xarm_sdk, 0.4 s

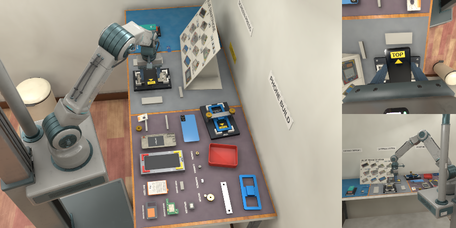R 487 303 99, 0 -1 -100, -98 19 0, 65. Base. Camera 183 -794 1238, 22 58 -78, 94 -35 0
arm.set_servo_cartesian([487.0, 303.3, 99.1, -179.8, -0.4, -100.8])
arm.set_gripper_position(505)
base.move(0.0, 0.0, 0.0)

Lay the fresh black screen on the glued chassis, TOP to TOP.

arm.set_servo_cartesian([514.6, 336.9, 99.0, -179.5, -0.9, -49.2])
arm.set_gripper_position(475)
base.move(0.1, 0.0, 0.0)
